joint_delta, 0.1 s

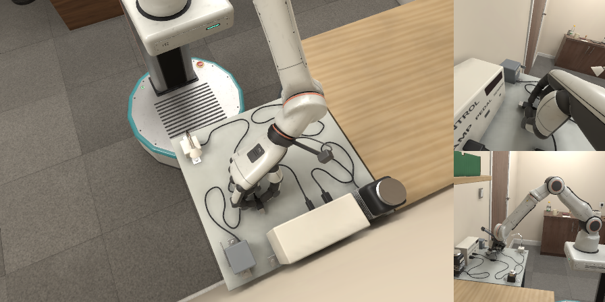R joints -12 44 96 134 -59 -2, 727 -24 811, 41 -5 -91, -10 -100 1, 2, tips 24 50 154, 26 84 156, 9 64 90, -14 60 80, -31 59 73. Torso joints 516. Base. Camera 828 -164 1537, -34 17 -92, 45 89 0

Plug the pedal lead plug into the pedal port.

R498503504480518503498t500506498i500496498m500501499r499501499l501499501 B500500500
